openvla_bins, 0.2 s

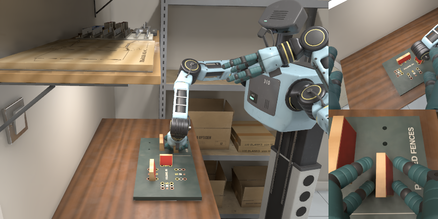R 52 162 1258, -3 43 90, 100 2 2, 24, tips 19 -20 130, 19 20 131, -19 20 131, -19 -20 131. L 201 -105 803, -86 32 39, 40 -5 91, 112, tips 19 66 131, 19 -66 131, -19 -66 131, -19 66 131. Base. Camera 635, 2 -94 -35

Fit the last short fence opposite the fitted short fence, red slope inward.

127 128 128 128 128 128 37 128 130 128 128 125 128 128 125 128 128 131 128 128 128 128 128 128 128 255 128 128 128 128 128 128 128 128 128 128 128 128 128 128 128
